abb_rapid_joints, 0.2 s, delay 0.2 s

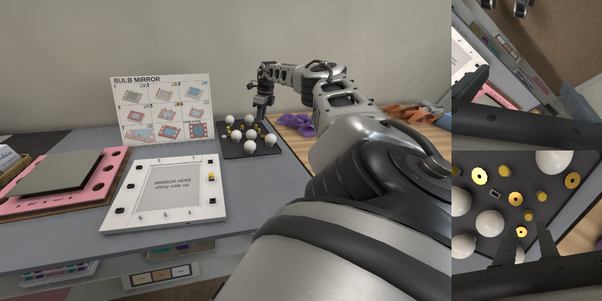R joints 104 67 -120 38 -73 84 -39, 415 -655 90, 0 0 -100, 12 -99 0, 30. L joints 146 48 -96 105 138 -113 65, 292 199 397, 0 0 -100, 0 100 0, 110. Torso joints 346. Base. Head -48 39. Camera 98 -63 430, 52 -57 -63, -74 -68 0
T_ROB_R: MoveAbsJ [104.0,66.9,-119.9,37.6,-73.1,84.3,-38.5], vmax, fine, tool0;
T_ROB_R: g_MoveTo 29.8;
T_ROB_L: MoveAbsJ [146.5,47.6,-96.3,104.5,137.9,-113.1,65.1], vmax, fine, tool0;
T_ROB_L: g_MoveTo 110.0;
Set_torso [346.3];
Set_base [0.0,0.0,0.0];
Set_head [-47.5,39.4];

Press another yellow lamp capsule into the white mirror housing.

T_ROB_R: MoveAbsJ [98.1,65.9,-119.0,35.3,-70.3,80.6,-39.9], vmax, fine, tool0;
